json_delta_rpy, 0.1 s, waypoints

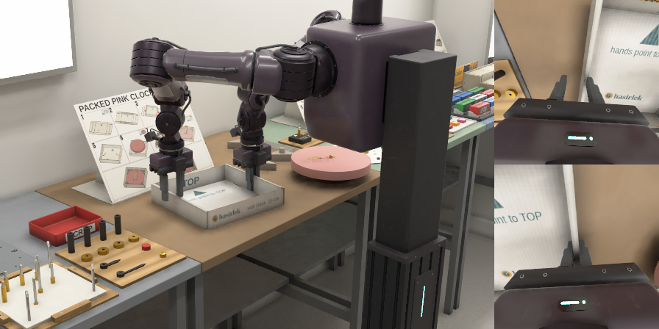R 462 -33 22, 0 -3 -100, -3 -100 3, 9. L 475 251 65, 1 -1 -100, -3 -100 1, 38. Base. Camera -1012 1343 802, 69 -64 -33, -67 -74 1

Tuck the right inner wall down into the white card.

{"right": {"position": {"x": 1.0, "y": -2.2, "z": -4.8}, "rotation": {"roll": -9.9, "pitch": 0.3, "yaw": 0.0}, "grip": 0.00}, "left": {"position": {"x": -2.5, "y": 1.2, "z": -11.8}, "rotation": {"roll": 1.0, "pitch": 0.5, "yaw": 0.1}, "grip": 0.35}, "base": {"forward": 0.1, "left": 0.1, "turn_left": 0.0}}
